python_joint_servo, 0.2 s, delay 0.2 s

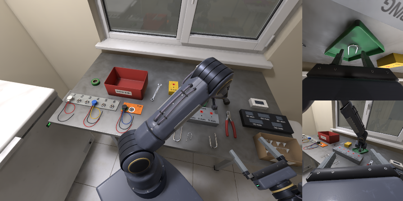R joints 1 29 -11 132 95 70 0, 398 -37 207, 34 94 -7, 92 -32 22, 110. L joints -18 59 -29 80 -50 34 97, 637 297 29, 34 48 -81, -82 58 0, 54. Torso joints 468. Camera 20 59 695, 38 48 -79, 78 -62 0
right.servo_j([0.018, 0.510, -0.184, 2.311, 1.652, 1.215, 0.008])
right.gripper.move(0.110)
left.servo_j([-0.309, 1.037, -0.509, 1.393, -0.865, 0.590, 1.688])
left.gripper.move(0.054)
torso.move(0.468)

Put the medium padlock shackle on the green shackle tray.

left.servo_j([-0.490, 0.940, -0.601, 1.495, -0.909, 0.663, 1.763])
